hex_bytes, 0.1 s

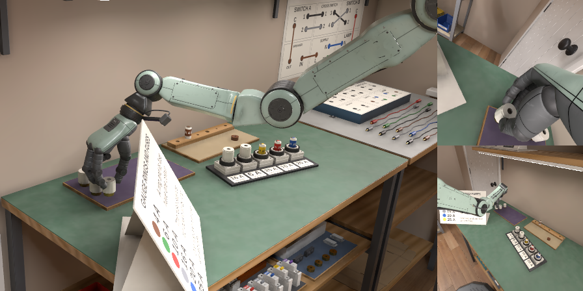R -228 650 1291, 0 100 0, -81 0 -59, 25, tips 19 33 148, 31 77 150, 8 78 149, -13 50 69. Base. Camera 723, 3 38 92, 100 -8 0

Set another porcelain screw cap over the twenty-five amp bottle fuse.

7FE76E73A7FC7FD81DE9080080080080080080080080080080080C7ED800800800
